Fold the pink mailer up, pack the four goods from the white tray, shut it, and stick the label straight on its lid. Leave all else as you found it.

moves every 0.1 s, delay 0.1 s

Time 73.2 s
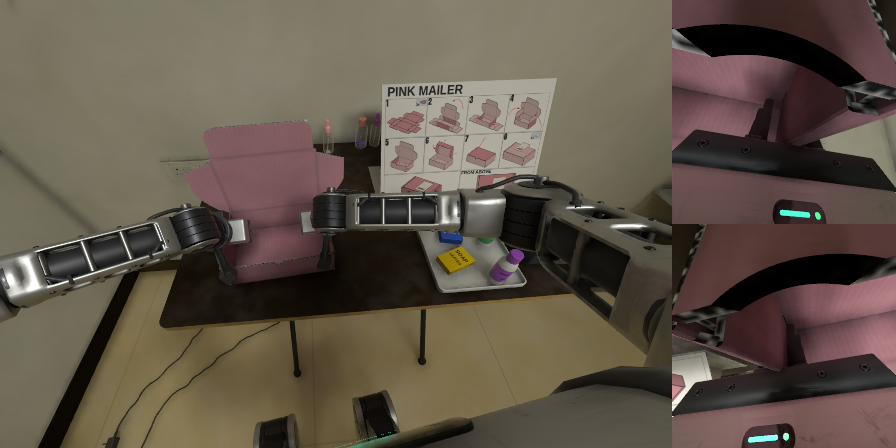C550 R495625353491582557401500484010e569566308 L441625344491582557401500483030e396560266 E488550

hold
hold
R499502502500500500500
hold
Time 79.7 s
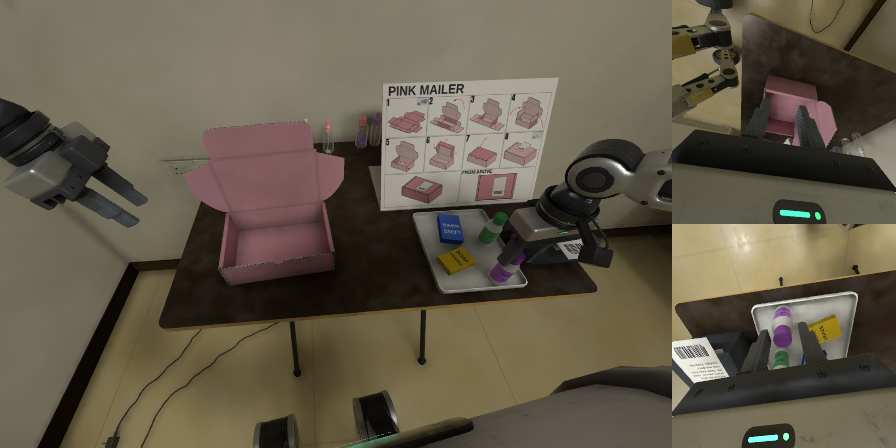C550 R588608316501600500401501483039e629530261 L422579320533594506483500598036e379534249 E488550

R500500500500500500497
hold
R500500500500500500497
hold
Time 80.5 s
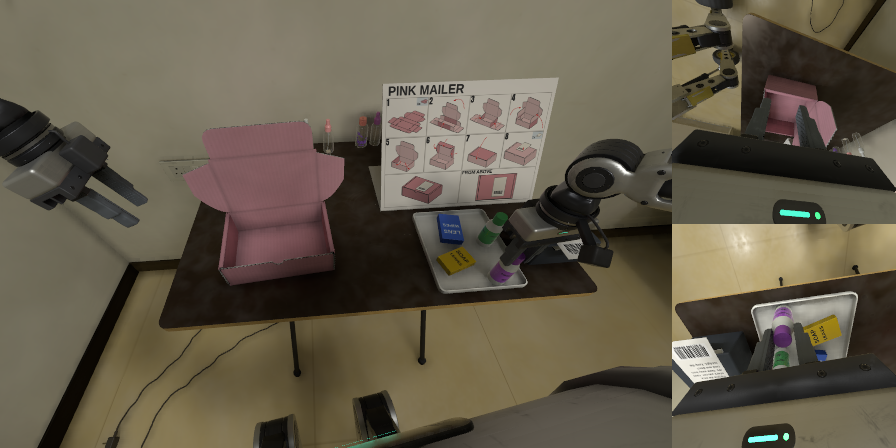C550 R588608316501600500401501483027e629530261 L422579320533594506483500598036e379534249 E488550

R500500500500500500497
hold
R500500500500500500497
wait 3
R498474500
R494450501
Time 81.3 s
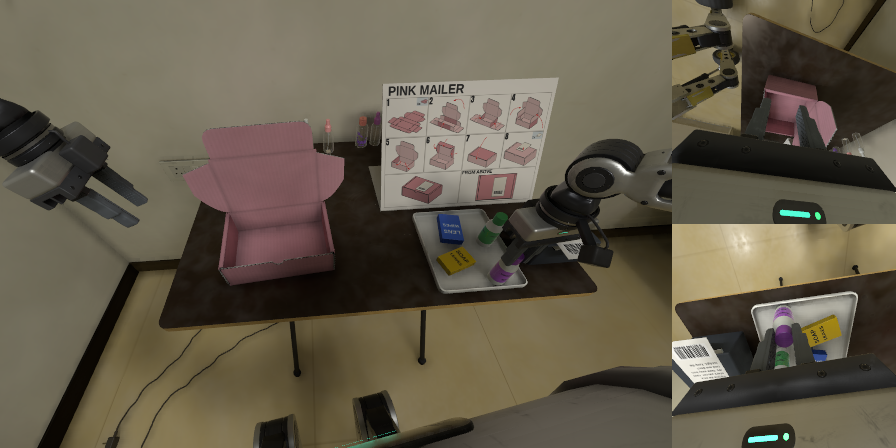C550 R588607315501600500401501483023e629530261 L422579320533594506483500599036e379534249 E488550

R479448504
R462461507501500500500
R449478509504500501500
R442491510506500501500
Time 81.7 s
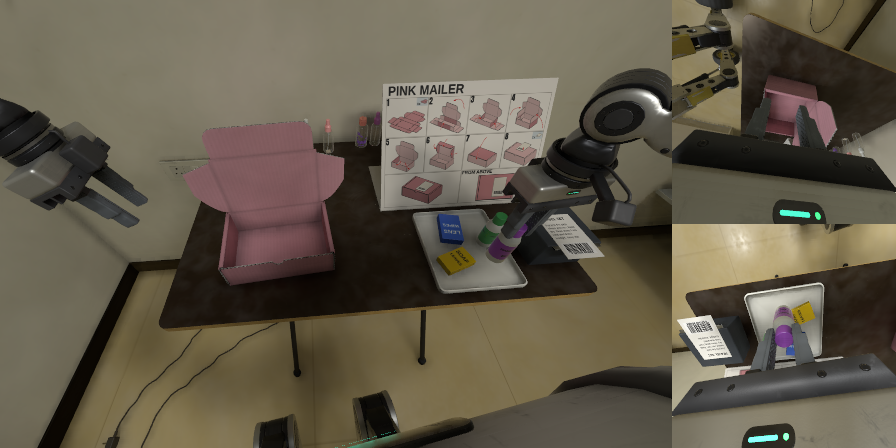C550 R576588318500600502401501483023e628530264 L422579320533594506483500598036e379534249 E488550

R440498510507500501500e478519547
R439500511508500502500e473517547
R440500510508500502500e466515547
R440500510507500502500e462516545
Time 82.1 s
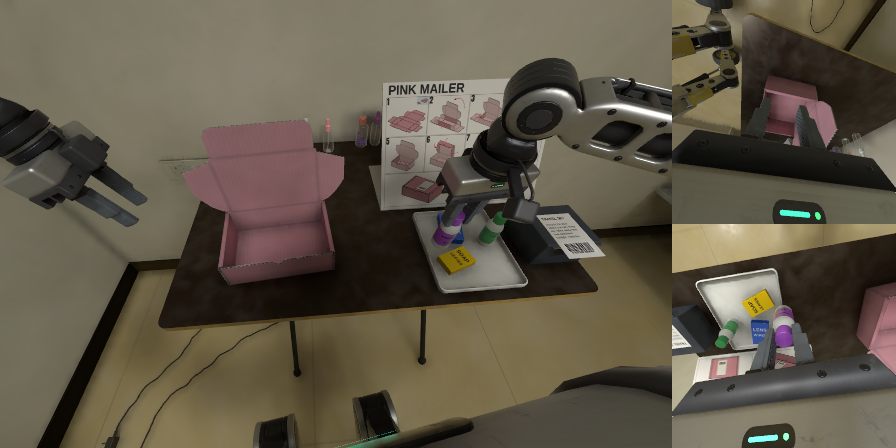C550 R550586322499599513401501483023e618538283 L422578320533594506483500598036e379534249 E488550

R440500511508500502500
R439500511508500502500 L500500500
R440499510508500502500
R440499510508500501500
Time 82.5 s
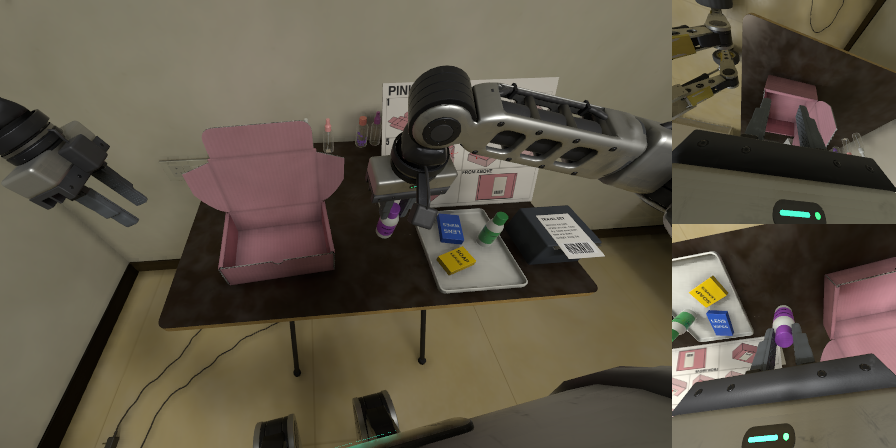C550 R524587327497597524401501483023e599545302 L422578320533594506483500598036e379534249 E488550

R440500510508499501500
R440500510507499502500e445501519
R440500510507500502500
R440499511508500502500
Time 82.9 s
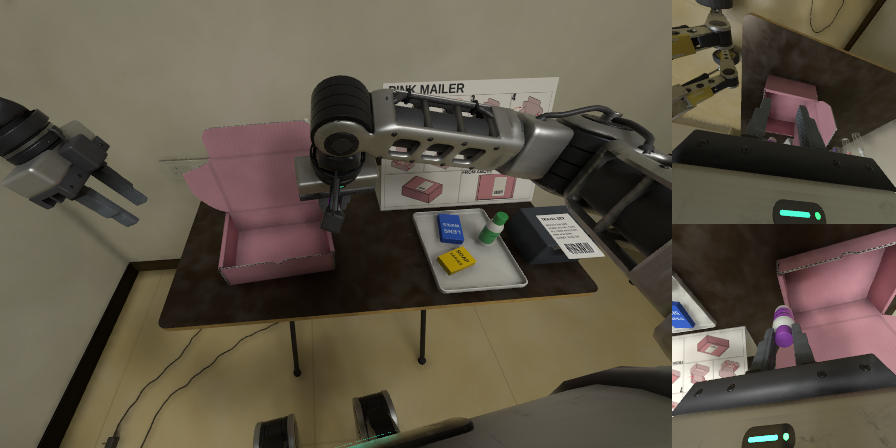C550 R498586331495594535401501483023e575547313 L422578320533594506483500598036e379534249 E488550

R440500510508499502500
R440502510508499502500
R443511509507500502500e448500495
R447522508506500502500e453504491
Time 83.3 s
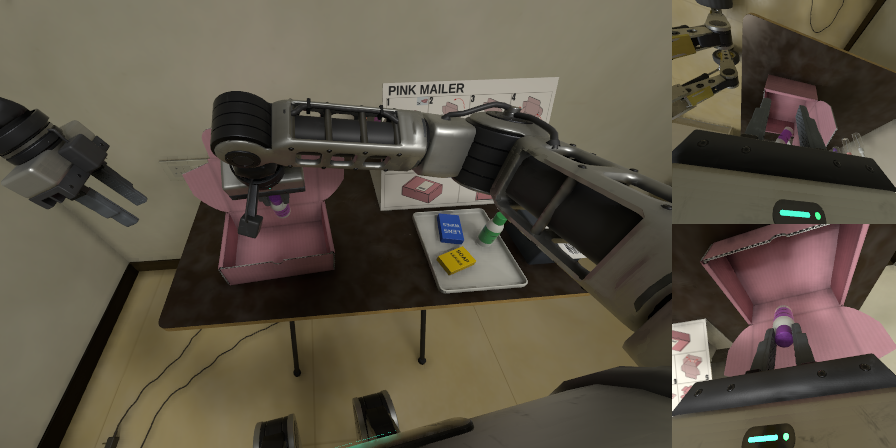C550 R471587336493589545401501483023e549547315 L422578320533594506483500598036e379534249 E488550

R459537504e463515487
R472548501e474521486
R486542500501499500500e487519489
R497529499500499500500e497513494
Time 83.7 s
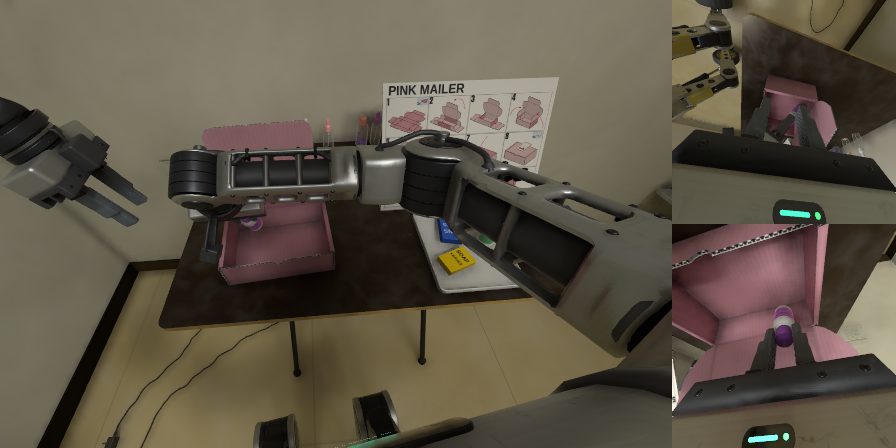C550 R455604337493587549401501484023e532552310 L422578320533594506483500598036e379534249 E488550

R502518492496500500500e502509497
R504513485493500499500e503507498
R504512483490500499500e502505499
R503516484488500498500e501507497
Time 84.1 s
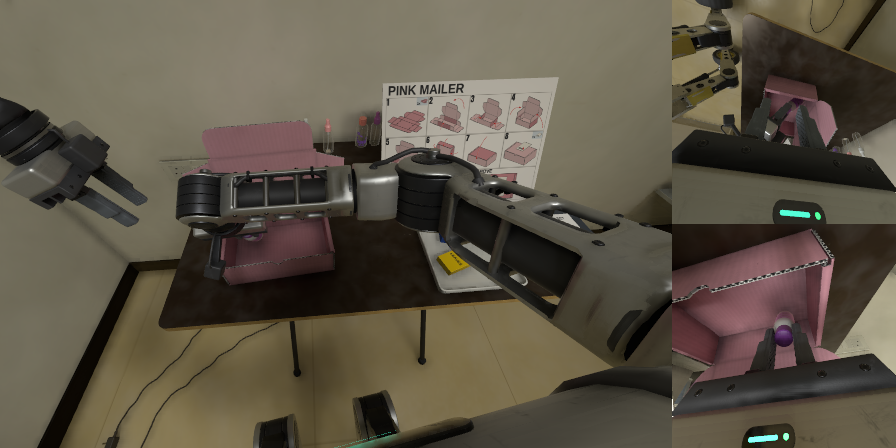C550 R456611332493590544401501483023e531557308 L422578320533594506483500599036e379534249 E488550

R503518487488500498500
R502518489488500498500
R502518492488500498500
R501519493489500498500
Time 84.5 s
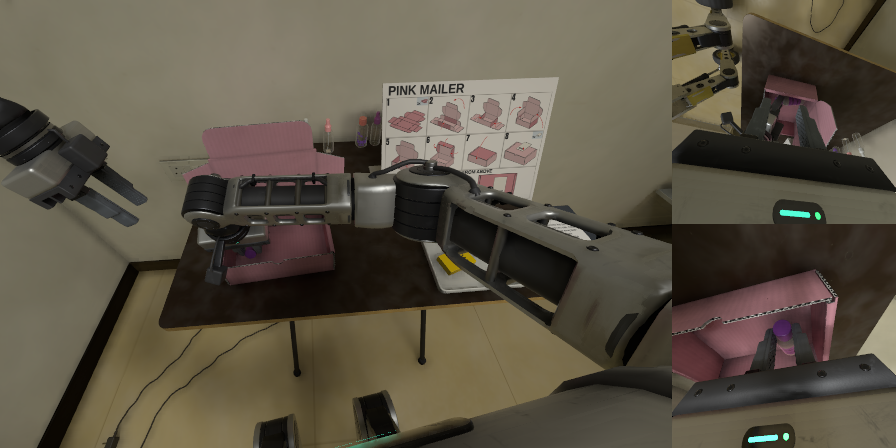C550 R457618327496596527401501483023e531560307 L422578320533594506483500598036e379534249 E488550

R501517495490500499500
R501514497493500499500
R501509498496500499500
R501507500498500499510
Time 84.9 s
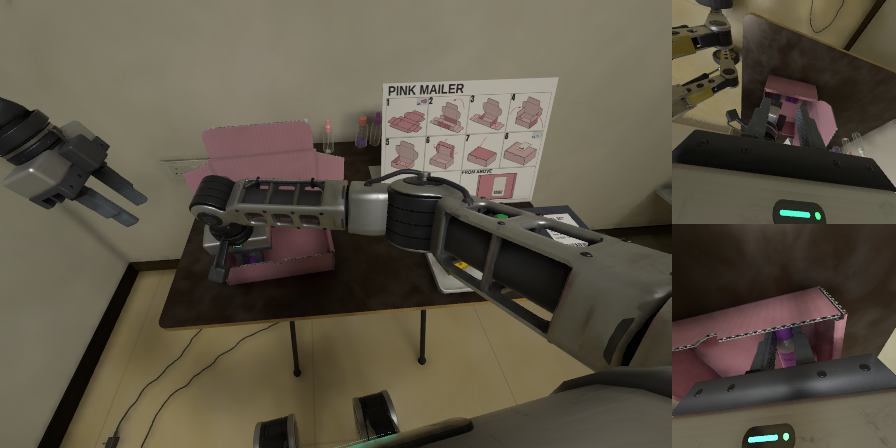C550 R457624325498599515401500483023e529563305 L422578320533594506483500598036e379534249 E488550

R500504500499500500509
R500503500500500500500
hold
hold
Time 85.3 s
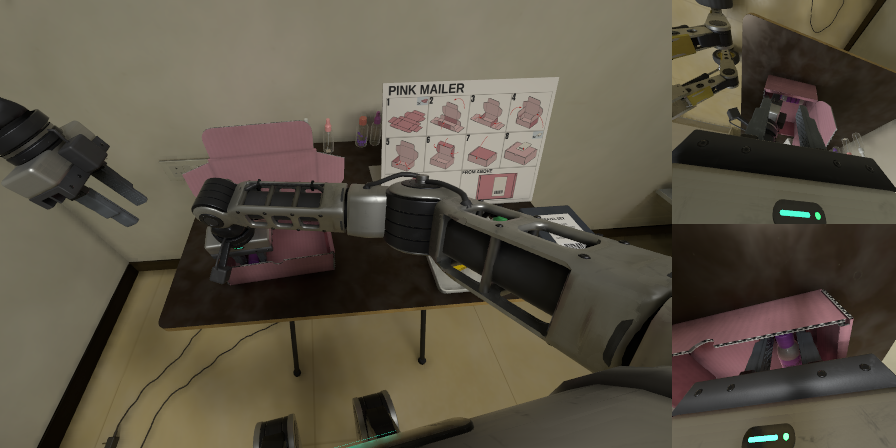C550 R457626325498599514401501483032e529563304 L422578320533594506483500598036e379534249 E488550

hold
R500472500
R502446501e506476514
R514440502
R529449504
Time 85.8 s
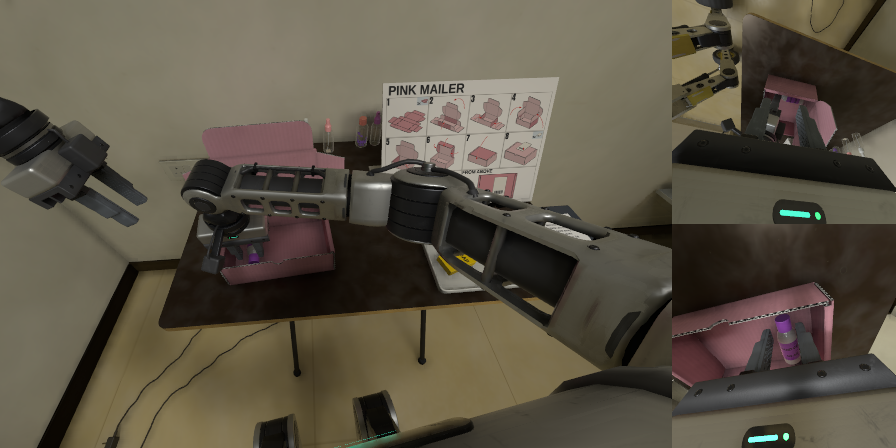C550 R457614325498599514401500483032e530558307 L422578320533594506483500599036e379534249 E488550

R546467506499500499500
R559484507498500499510
R565494507e563499507
R566497508498500499500
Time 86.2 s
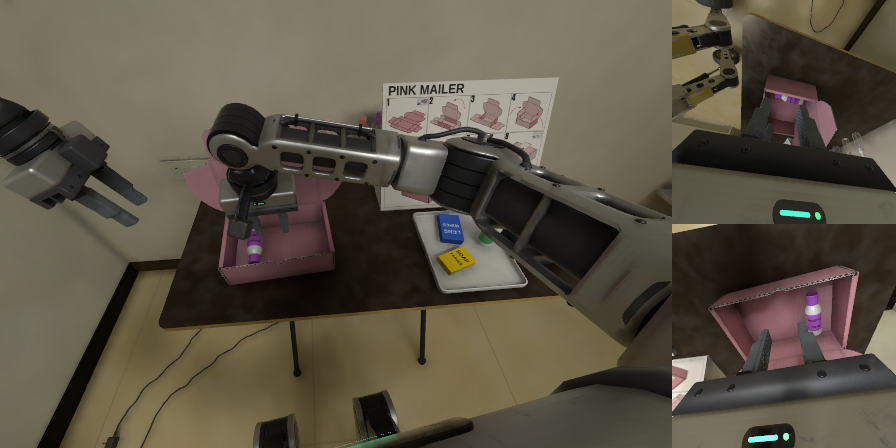C550 R475599327498599513401501483042e548554313 L422578320533594506483500599036e379534249 E488550

R566497508497500499500
R566498507497500499500
R566497507497500499500
R566497507497500499500
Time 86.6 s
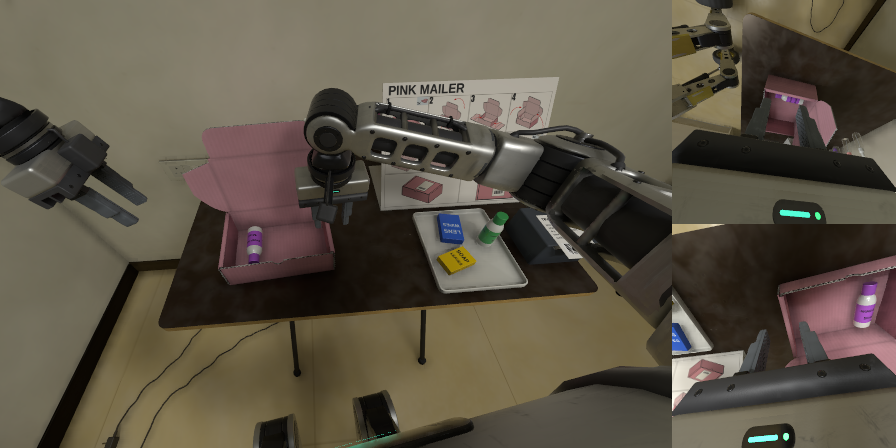C550 R504597331498599510402500483042e574553312 L422578320533594506483500598036e379534249 E488550

R566497508497500499500
R565497508
R565497507498500499500e546484471
R565497507497500499500
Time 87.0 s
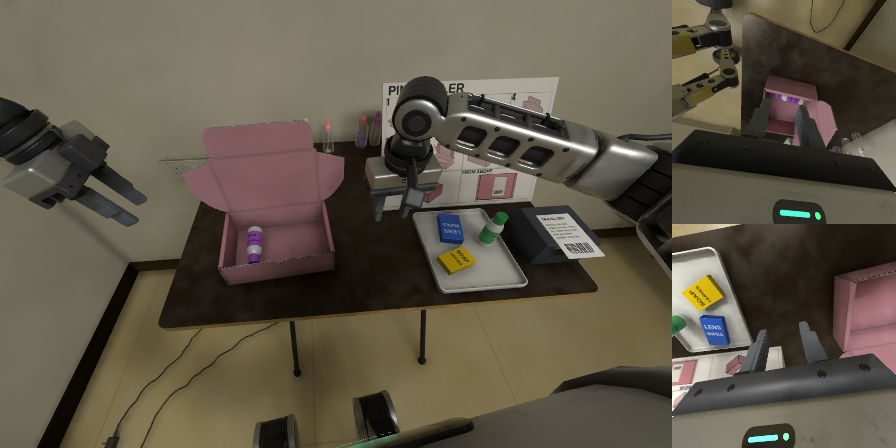C550 R532596334499600507402500483042e598550302 L422578320533594506483500598036e379534249 E488550

R564497507497501499500
R564498507
R565498507498500499500
R564499508498500499500
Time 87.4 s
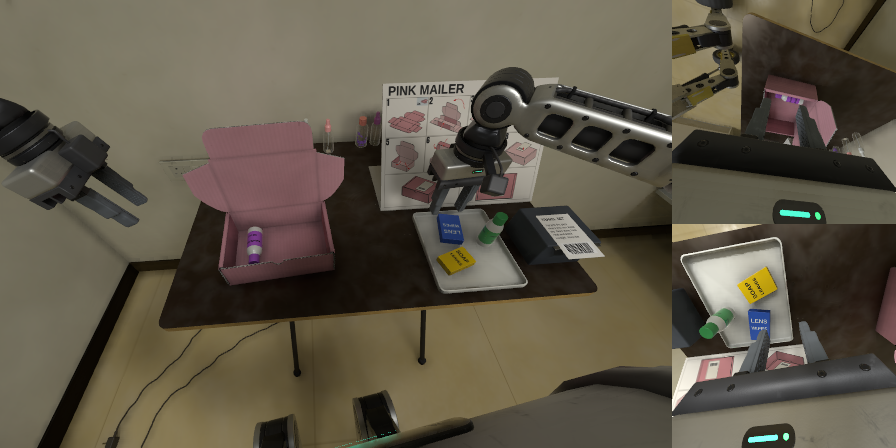C550 R560595337500600503401501483042e615543288 L422579320533594506483500599036e379534249 E488550

R558504507498500500500
R549508506
R534507504499500499500
R519504502
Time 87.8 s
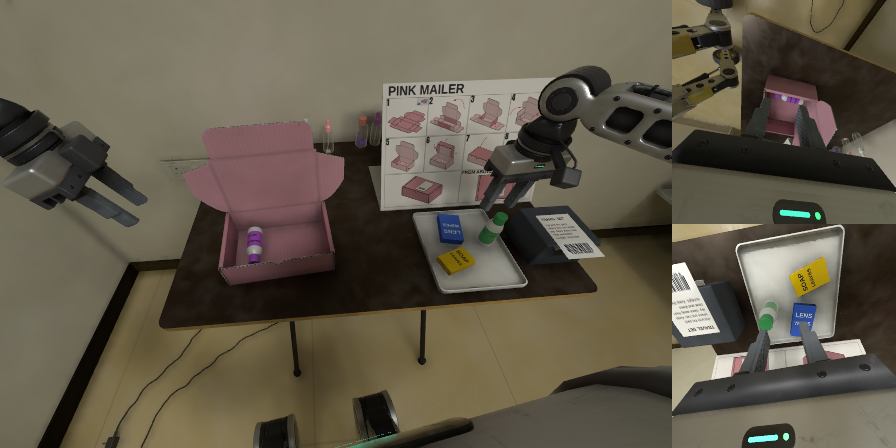C550 R585596340500600501401500483042e622539277 L422579320533594506483500598036e379534249 E488550

R508502501
R503501500
hold
hold
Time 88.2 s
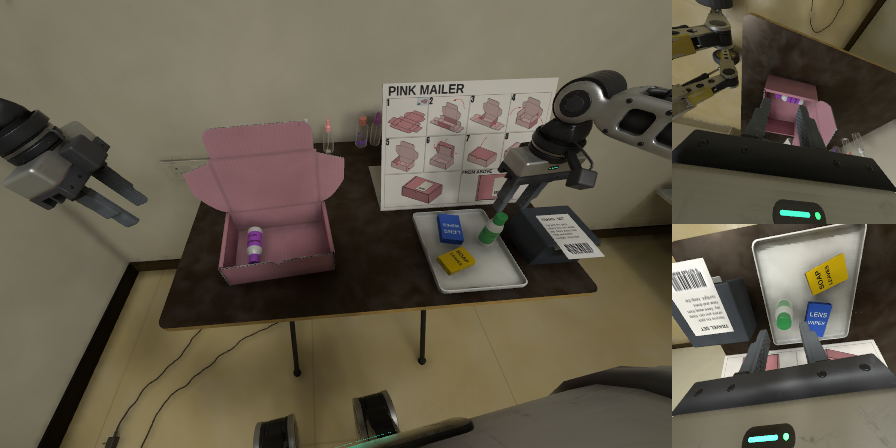C550 R591597340501600500401501483042e623538276 L422579320533594506483500598036e379534249 E488550

R500511500
R500521499
R500526499
R500523500
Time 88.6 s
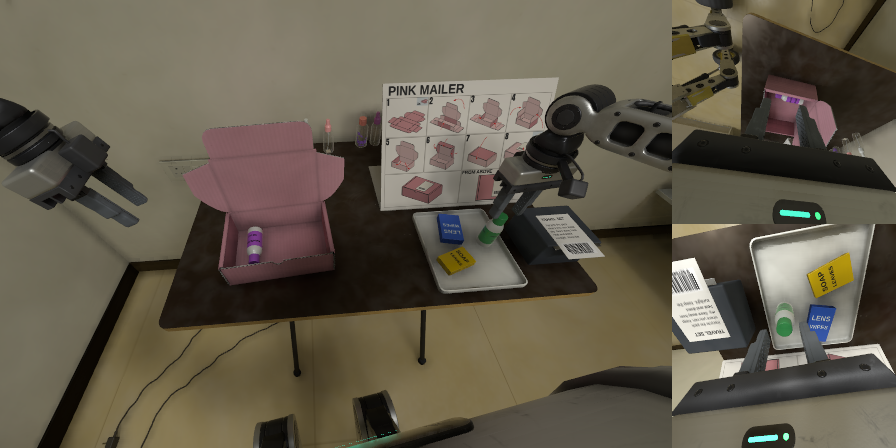C550 R591603340501600500401501483042e622539276 L422579320533594506483500598036e379534249 E488550

R500514501
R500505500
hold
R500499500500500500497
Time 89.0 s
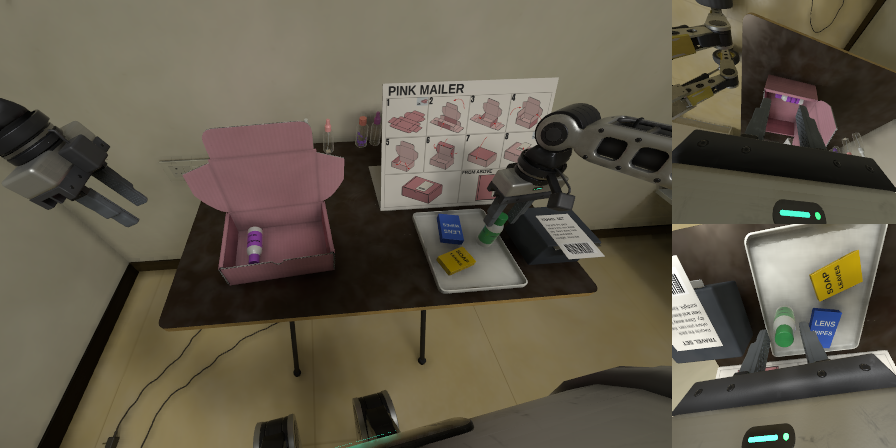C550 R591609340501600500401501483042e622541277 L422579320533594506483500598036e379534249 E488550

hold
hold
R500500500500500500497
hold
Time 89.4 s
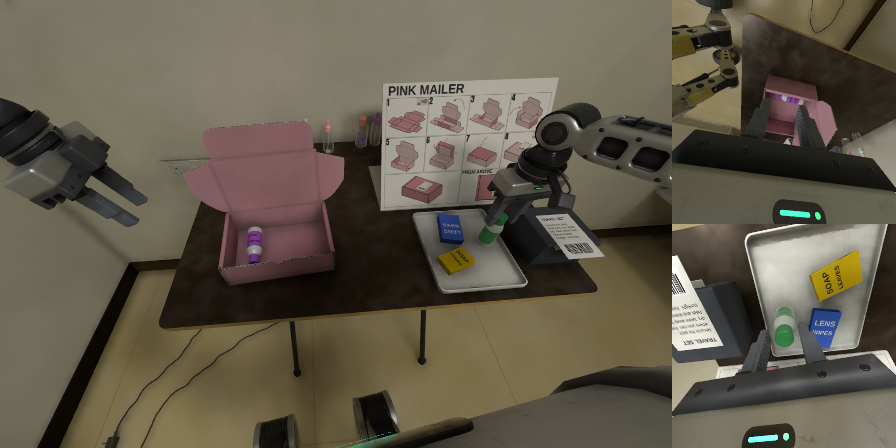C550 R591608340501600500401501483036e622541277 L422579320533594506483500598036e379534249 E488550

R500500500500500500497
hold
R500500500500500500497
hold
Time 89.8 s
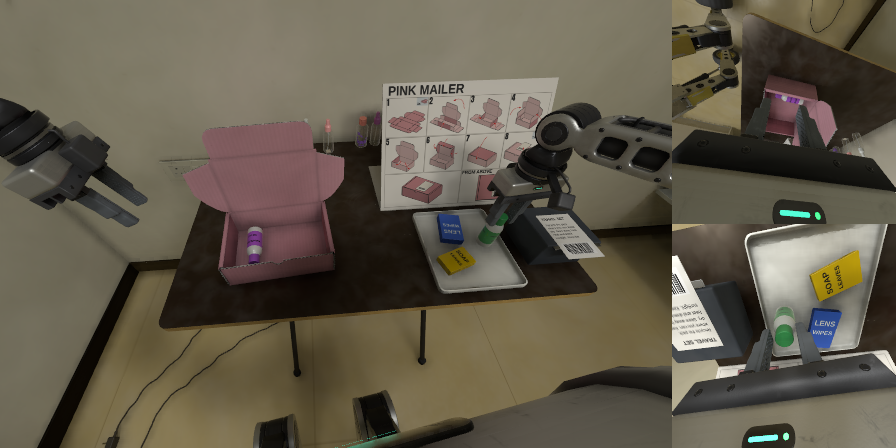C550 R591608340501600500401501483030e622541277 L422579320533594506483500598036e379534249 E488550

R500500500500500500497
hold
R500500500500500500497
hold
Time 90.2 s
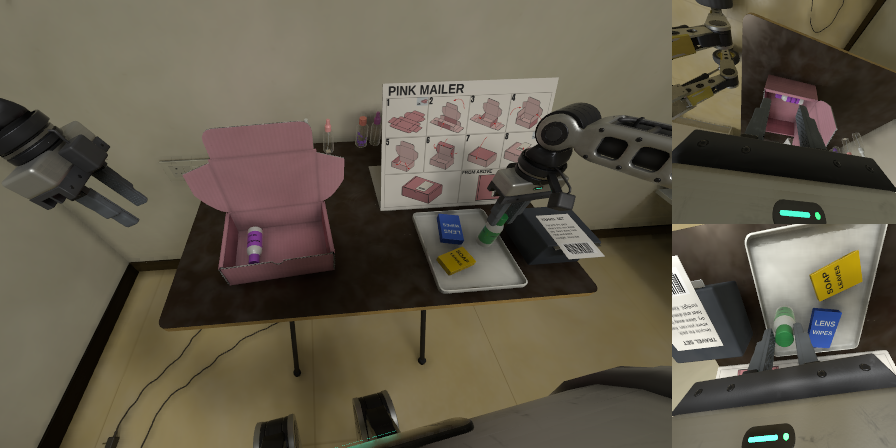C550 R591608340501600500401501483024e622541277 L422579320533594506483500598036e379534249 E488550

R500500500500500500497
hold
R500500500500500500497
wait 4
R498474500
R493449500
R477447500502500500500
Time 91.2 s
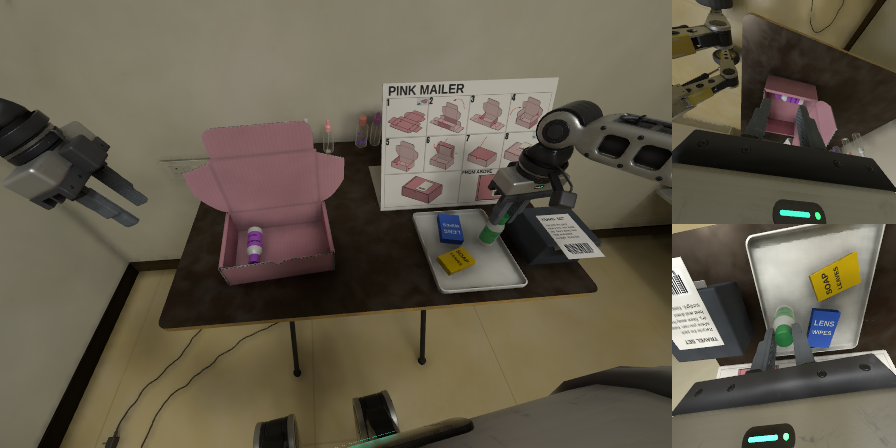C550 R590604340501600500401501483023e622540276 L422579320533594506483500598036e379534249 E488550

R459461500503500501500e494496513
R446479500505500501500
R441492500507500501500
R438499499508500501500
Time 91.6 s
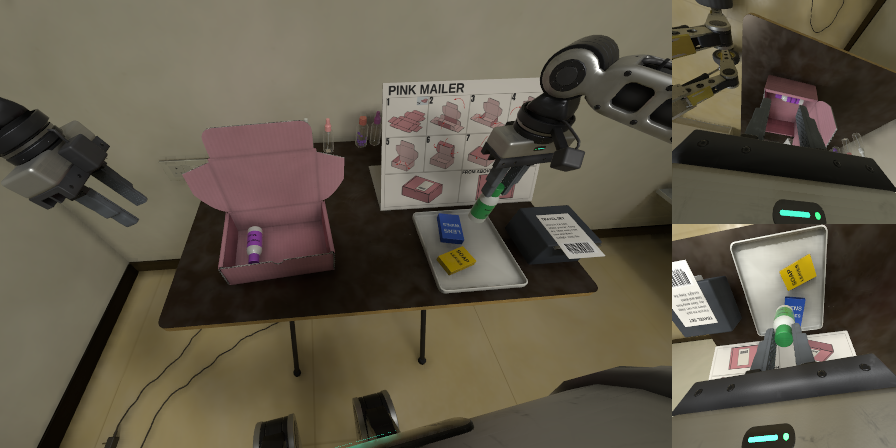C550 R575587340500600505401501483023e620538281 L422578320533594506483500598036e379534249 E488550

R437500500508500502500
R437500500508500502500
R437500500508500502500
R437499500508500502500e463509531
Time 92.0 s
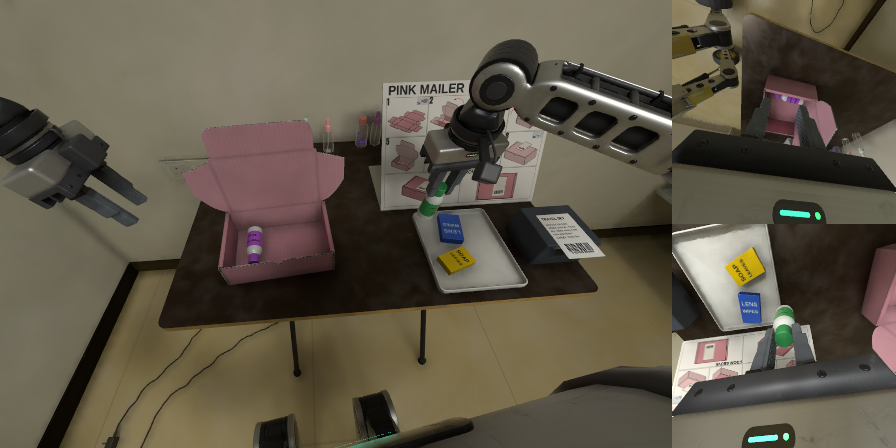C550 R548586340498599517401501483023e609543294 L422578320533594506483500598036e379534249 E488550

R437499499508500502500
R437500499508499502500
R438500500508499502500
R438500500509500502500
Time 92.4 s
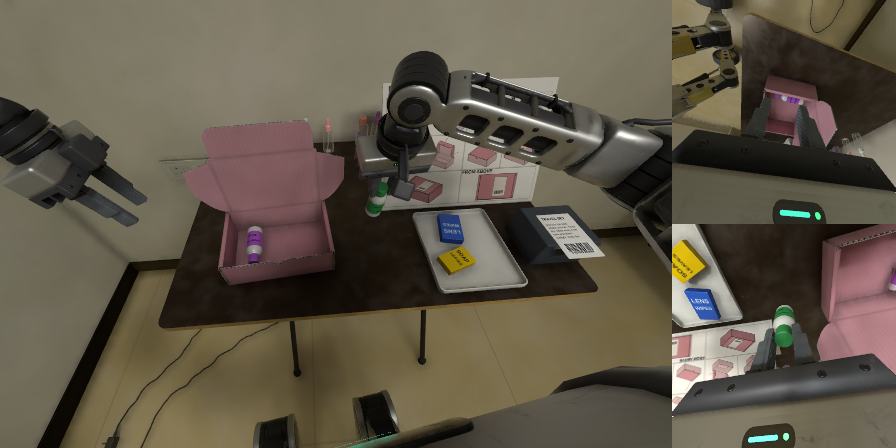C550 R520586340496596529401501483023e591548307 L422578320533594506483500598036e379534249 E488550

R438500499509500502500
R437500499508500502500e444500513
R438502500508500501500
R440510500508500501500
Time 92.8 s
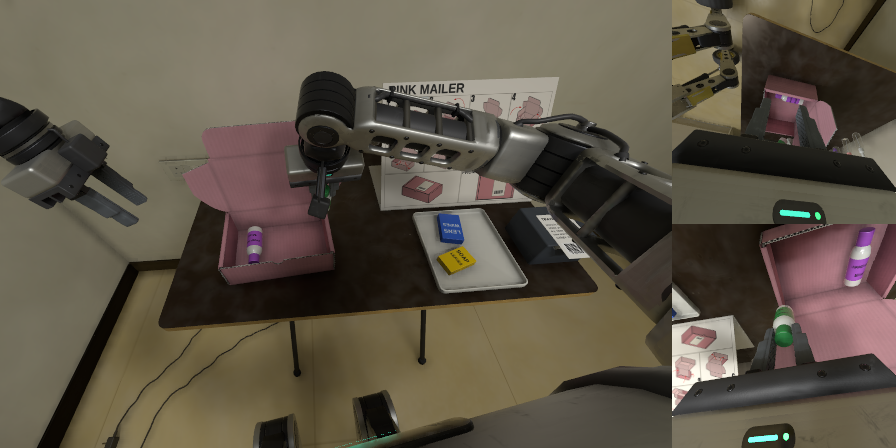C550 R493586340494591540401501483023e567550314 L422578320533594506483500598036e379534249 E488550

R445521499507500502500
R457537498505499502500
R471548498502499501500
R486543499e487515492
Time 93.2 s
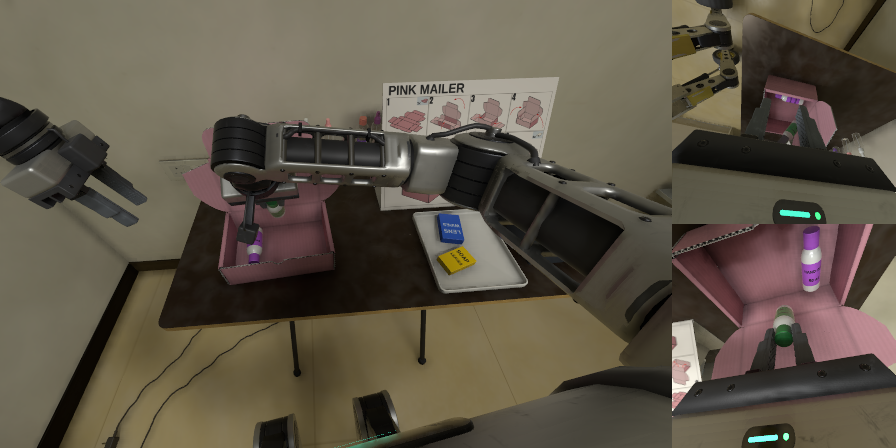C550 R469595339492587549401501483023e545554313 L422578320533594506483500598036e379534249 E488550

R496530498e497510495
R502518492496500500500
R504513485492500499500
R504512483490500498500
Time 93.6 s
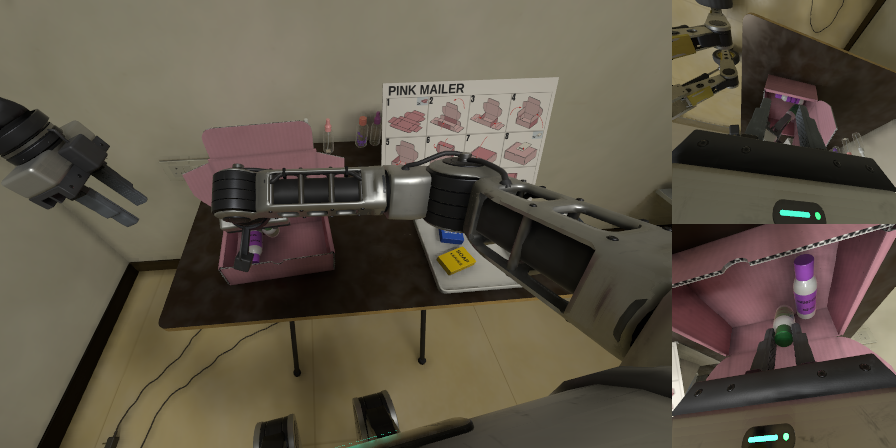C550 R465609337492588548401500483023e542560310 L422578320533594506483500599036e379534249 E488550

R504515485489500497500
R504518487488500498500
R503519489488500498500
R502519491488500498500
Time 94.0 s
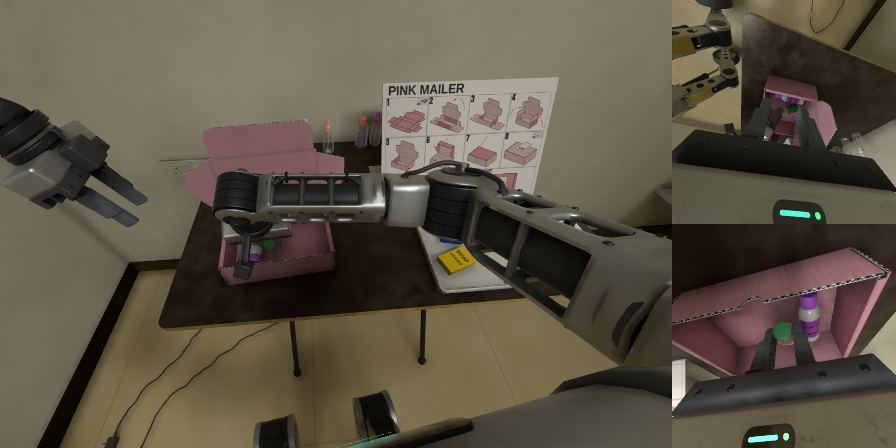C550 R467615330495594533401500483023e542563309 L422578320533594506483500599036e379534249 E488550

R501519493488500498500
R501517496490500498500
R501515497493500499500
R500509498496500500500
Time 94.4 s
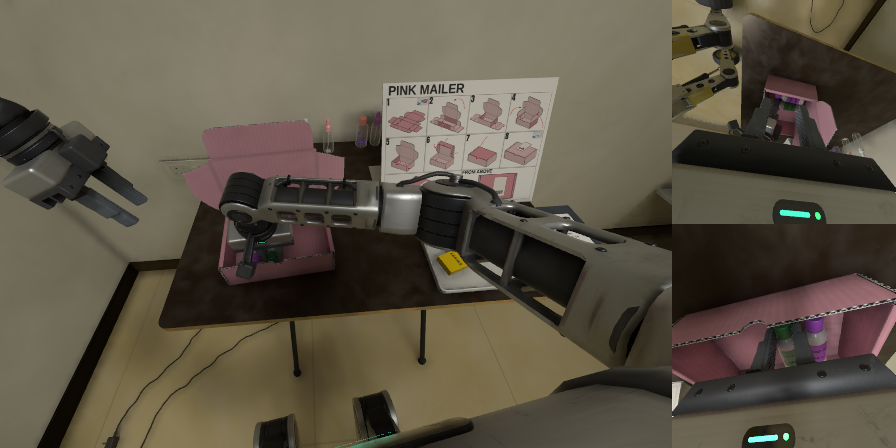C550 R467623327498598517401501483023e540566307 L422578320533594506483500598036e379534249 E488550

R501506500498500500509
hold
hold
hold
